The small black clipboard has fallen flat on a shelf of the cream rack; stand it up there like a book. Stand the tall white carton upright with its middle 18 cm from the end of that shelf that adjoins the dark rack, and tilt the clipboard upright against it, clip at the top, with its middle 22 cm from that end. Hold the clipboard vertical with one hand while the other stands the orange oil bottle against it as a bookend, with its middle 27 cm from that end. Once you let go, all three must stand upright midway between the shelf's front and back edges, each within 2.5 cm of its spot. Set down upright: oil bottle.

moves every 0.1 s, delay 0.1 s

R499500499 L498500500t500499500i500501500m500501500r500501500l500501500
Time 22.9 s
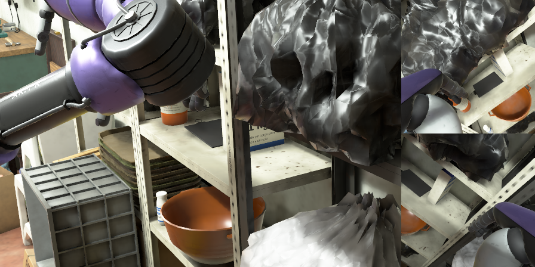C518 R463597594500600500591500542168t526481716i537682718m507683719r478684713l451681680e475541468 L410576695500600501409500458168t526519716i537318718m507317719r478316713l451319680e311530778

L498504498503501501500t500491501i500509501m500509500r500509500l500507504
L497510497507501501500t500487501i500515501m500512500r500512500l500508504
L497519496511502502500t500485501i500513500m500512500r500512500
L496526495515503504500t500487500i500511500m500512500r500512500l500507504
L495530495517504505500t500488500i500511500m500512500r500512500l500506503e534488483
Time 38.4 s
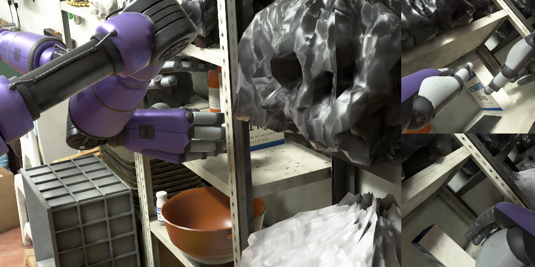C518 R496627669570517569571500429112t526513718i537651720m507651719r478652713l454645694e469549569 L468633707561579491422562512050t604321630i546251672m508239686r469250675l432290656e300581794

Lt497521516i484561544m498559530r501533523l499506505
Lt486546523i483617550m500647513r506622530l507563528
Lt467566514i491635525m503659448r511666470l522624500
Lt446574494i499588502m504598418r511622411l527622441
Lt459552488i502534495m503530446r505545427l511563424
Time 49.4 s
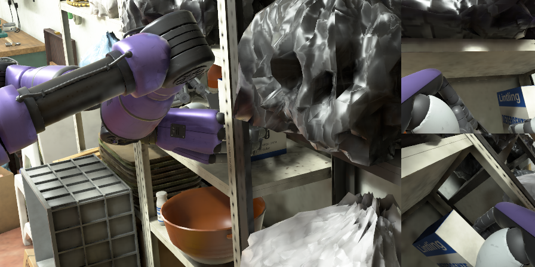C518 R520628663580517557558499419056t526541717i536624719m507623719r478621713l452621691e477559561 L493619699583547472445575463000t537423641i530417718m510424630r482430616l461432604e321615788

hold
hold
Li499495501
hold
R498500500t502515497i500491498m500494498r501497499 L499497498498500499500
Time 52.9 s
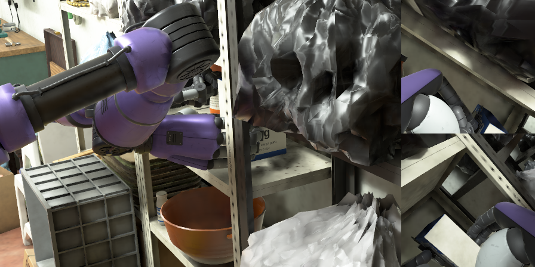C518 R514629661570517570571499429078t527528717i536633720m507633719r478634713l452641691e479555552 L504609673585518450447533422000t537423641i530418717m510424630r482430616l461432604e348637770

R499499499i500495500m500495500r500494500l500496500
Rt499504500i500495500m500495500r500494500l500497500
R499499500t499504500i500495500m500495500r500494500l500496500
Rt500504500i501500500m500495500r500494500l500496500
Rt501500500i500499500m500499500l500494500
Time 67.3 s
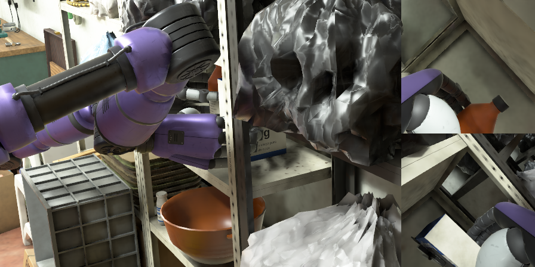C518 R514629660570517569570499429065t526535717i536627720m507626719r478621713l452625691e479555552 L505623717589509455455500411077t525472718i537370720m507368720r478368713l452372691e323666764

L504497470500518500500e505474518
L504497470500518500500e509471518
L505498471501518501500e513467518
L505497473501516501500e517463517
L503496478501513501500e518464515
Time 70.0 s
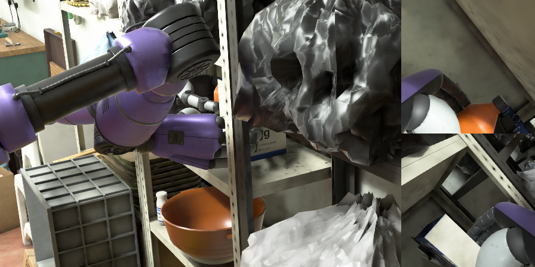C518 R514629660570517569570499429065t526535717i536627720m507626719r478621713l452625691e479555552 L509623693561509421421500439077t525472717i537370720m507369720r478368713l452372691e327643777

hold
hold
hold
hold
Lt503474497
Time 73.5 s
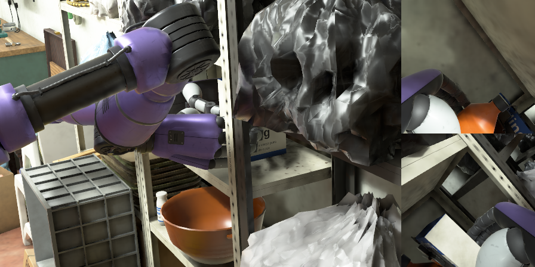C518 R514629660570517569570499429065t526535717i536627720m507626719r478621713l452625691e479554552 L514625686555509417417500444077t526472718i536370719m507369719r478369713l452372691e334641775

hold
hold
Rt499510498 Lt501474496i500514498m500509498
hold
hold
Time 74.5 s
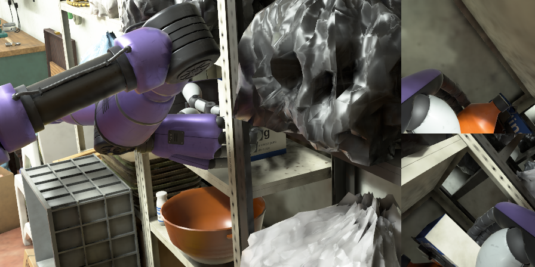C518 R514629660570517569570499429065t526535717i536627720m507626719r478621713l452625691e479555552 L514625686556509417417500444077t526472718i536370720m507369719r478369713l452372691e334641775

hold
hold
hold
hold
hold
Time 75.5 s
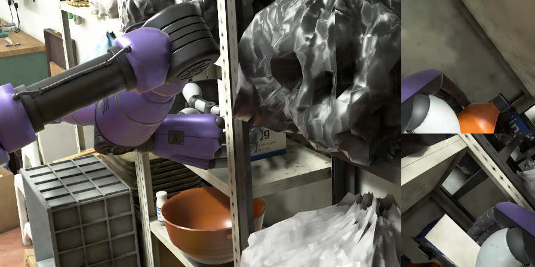C518 R514629660570517569570499429065t526535717i536627720m507626719r478621713l452625691e479554552 L514625686556509417417500444077t526472718i536370720m507369719r478369713l452372691e334641775

hold
hold
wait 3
Rm501497500
hold
Lt499475496r501503499
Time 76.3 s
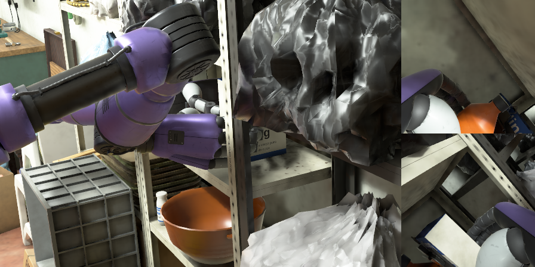C518 R514629660570518569570499429065t526535717i536627720m507626720r478621713l452625691e479554552 L514625686556509417417500444077t526472718i536370720m507369719r478369713l452372691e334641775

Rm500497499
hold
hold
hold
hold
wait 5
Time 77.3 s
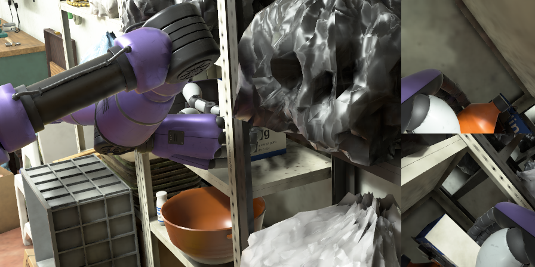C518 R514629660570518569570499429065t526535717i536627720m507626719r478621713l452625691e479554552 L514625686556508417417500444077t525472718i536370720m507369719r478369712l452372691e334641775

hold
hold
hold
hold
hold
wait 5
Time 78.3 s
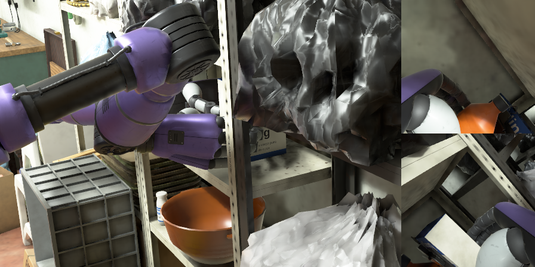C518 R514629660570518569570499429065t526535717i536627720m507626719r478621713l452625691e479554552 L514625686556508417417500444077t525472718i536370720m507369719r478369712l452372691e334641775

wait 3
L499502498t499485498i500508499m501505499r500501500
Lt500497500i500501500m500501500
Lt500501500i500499500m500499500r500499500l500499500
Lt500502500i500498500m500498500r500497500l500497500
Lt500503500i500497500m500496500r500496500l500495500
Lt500506500i500492500m500493500r500493500l500491500
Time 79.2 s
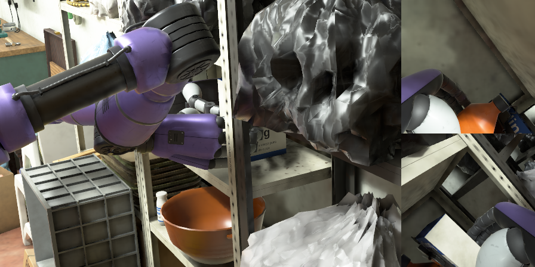C518 R514629660570517569570499429065t526535717i536627720m507626719r478621713l452625691e479554552 L514625686555508417417500444081t525474717i536367720m507366720r478366713l452370691e334641775

Lt501515500i500485500m500486500r500486500l500479500
L499502498t501522500i500482500m500484500r500483500l500479500
Lt501522499i500488499l501487500
Rr501498499 Lt501517499
Lt501511500i500499500r500498500l500498500
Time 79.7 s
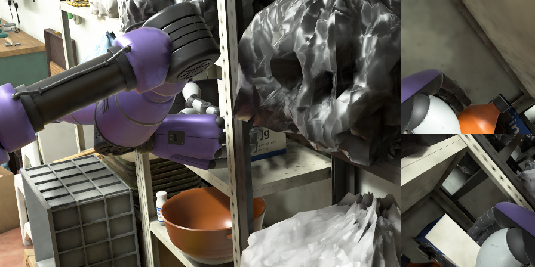C518 R514629660570517570571499429065t526536718i536627720m507626720r478621713l452625691e479554551 L513625687555508417417500445119t526493717i537347719m507348720r478347713l452344691e334640776

Lt501508500
Rt501510498r500499500 L497502500500498500500
L492501509500495500500t500506499i500501500
L489501515500494501500t500504500
L492502511500496500500t500495501
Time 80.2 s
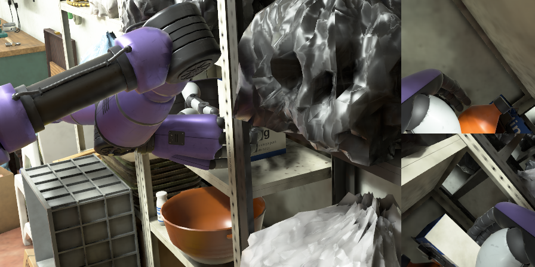C518 R514629660570517570571499429065t526535717i536627720m507626719r479622713l452625691e479554552 L512625690558509419419500442127t527500717i537347720m507347720r478346713l452344691e330643776

Rm500496499 Lt500490501
Rt500509499r500498500
Lt499495500
hold
hold
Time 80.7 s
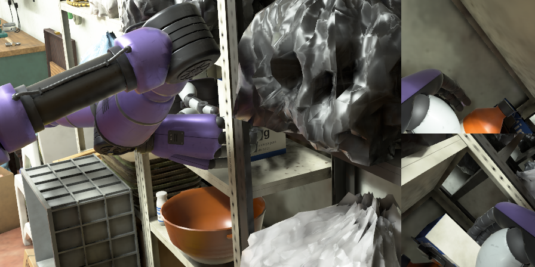C518 R514629660570518569570499429065t526536717i536627720m507626719r478622713l452625691e479554552 L511626691560508420420500440117t526490718i537347720m507347720r478346713l452344691e329645775

Rr500498499
hold
Rt500506499i500495499m500498499r500499500 L497499503500499500500
Rt500501500i500499500m500499500 L491498514500496500500e496500501
Rt500499500i500501500m500501500r500501500l500501500 L485498524500493500500e487505502
Rt500498500i500503500m500503500r500503500l500503500 L480498526500492500500e482511500
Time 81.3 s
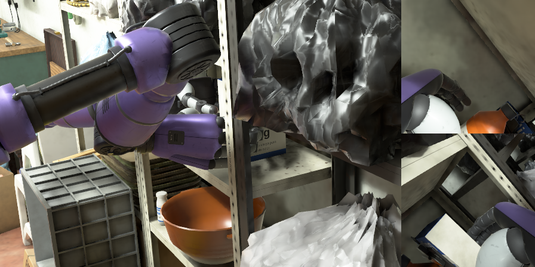C518 R514629660570518569570499429067t526534717i536628720m507627720r478622713l452625691e479554552 L508625698565509424424500435117t526490718i537347720m507347720r478346713l452344691e324646776

R496499499t500497500i500503500m500504500r500504500l500504500 L475498521500493500500e480516497
R489499496t500495500i500505500m500506500r500507500l500507500 L466497514499492499500e475523494
R480499492t500489500i500512500m500512500r500518500l501515500 L456497509499490499500e470526492
R474498490t500491501i500509500l501514500 L448496506499488499500e467528489
R472498489t500495500l500510499 L446495504499489498500e467525488
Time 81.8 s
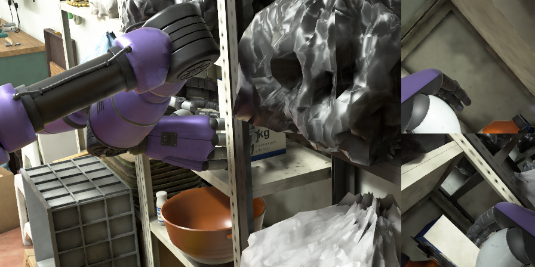C518 R507629658569518570571500430090t526524718i537641720m507640720r478640713l452641692e479554552 L488624708579510440440500420116t526490718i537347720m507347720r478346713l452344691e306657773

R471499489r500502500e496499509 L448497503499490498500e468520490
R470498489501499500500e491488514 L453498502499491498500e473516491
R466495488e485477518 L464497501499494498500
R462492485500499500500e483475518 L476498499499497499500
R461492484499499500500e481476519 L490499499
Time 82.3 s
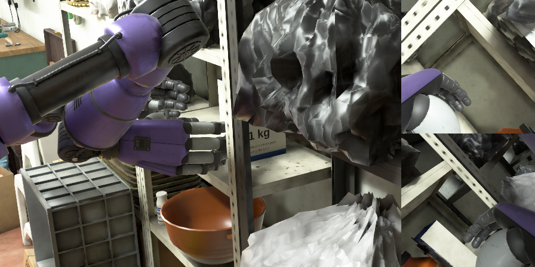C518 R490627650567517572573500432092t526523717i537641720m507641720r478642713l452645691e472545560 L466622710589509456456500410116t526490718i537347720m507347720r478346713l452344691e291665769

R464493486499499500500e479474520
R472494490499499500500e480478517
R481495494e486485511
R491497497e494494504 L498500499
R497499499
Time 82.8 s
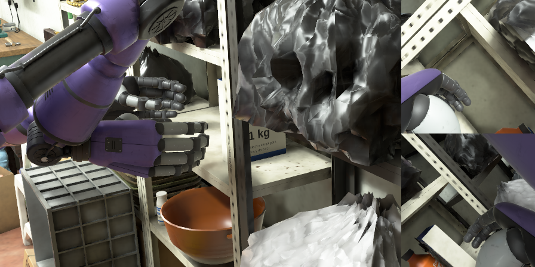C518 R477625645566517573574500433092t526523717i537641720m507641719r478642713l452645691e463535568 L465622710589509455455500411116t526490718i537347720m507347720r478346713l452344691e290664770

R499499499500500500500
R499499499
hold
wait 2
L499500500
hold
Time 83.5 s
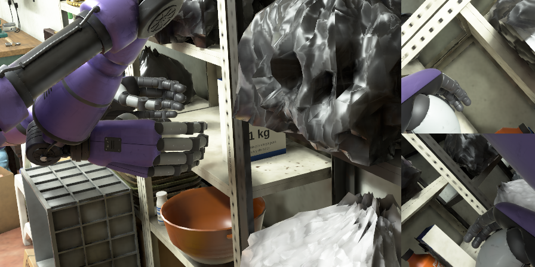C518 R477625645566518573575500433092t526523717i537641720m507641719r478642713l452645691e463535568 L465622710589509455454500411116t526490718i537347720m507347720r478346713l452344691e290664770

L499500500
L499500500
hold
hold
hold
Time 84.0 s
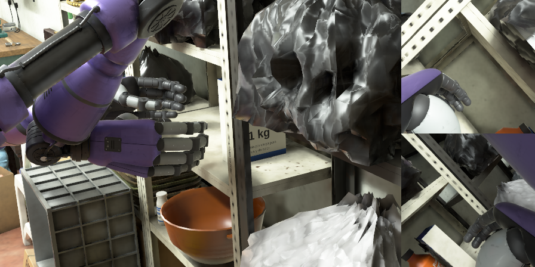C518 R477625645566518573575500433092t526523717i537641720m507641719r478642713l452645691e463535568 L465623710589509455454500411116t526490718i537347720m507347720r478346713l452344691e289664770

hold
hold
hold
hold
hold
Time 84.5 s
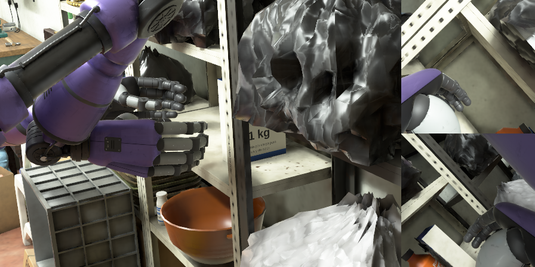C518 R477625645566518573575500433092t526523717i537641720m507641719r478642713l452645691e463535568 L465623710589509455454500411116t526490718i537347720m507347720r478346713l452344691e289664770

done
